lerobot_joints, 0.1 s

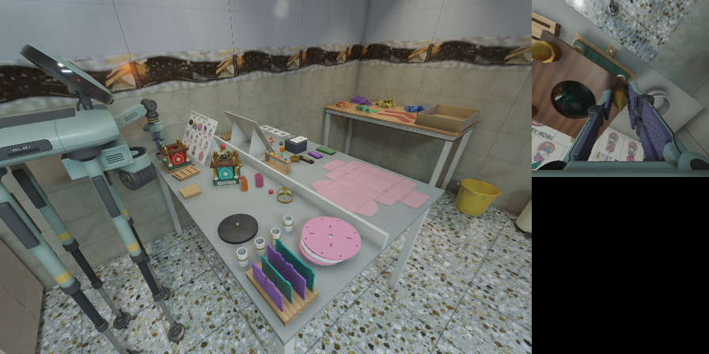R joints -117 104 71 99 73 106 159, 427 436 149, 0 0 -100, -56 83 0, 23. Torso joints 573. Base. Camera 179 -1042 663, 50 70 -51, 80 -60 -4
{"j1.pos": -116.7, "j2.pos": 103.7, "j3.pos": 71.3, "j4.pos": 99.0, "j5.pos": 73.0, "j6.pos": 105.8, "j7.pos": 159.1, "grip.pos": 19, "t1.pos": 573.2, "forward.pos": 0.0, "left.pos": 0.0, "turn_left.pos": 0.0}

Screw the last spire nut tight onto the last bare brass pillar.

{"j1.pos": -116.7, "j2.pos": 103.6, "j3.pos": 71.2, "j4.pos": 99.2, "j5.pos": 73.0, "j6.pos": 105.8, "j7.pos": 159.2, "grip.pos": 11, "t1.pos": 573.2, "forward.pos": 0.0, "left.pos": -0.1, "turn_left.pos": 0.0}
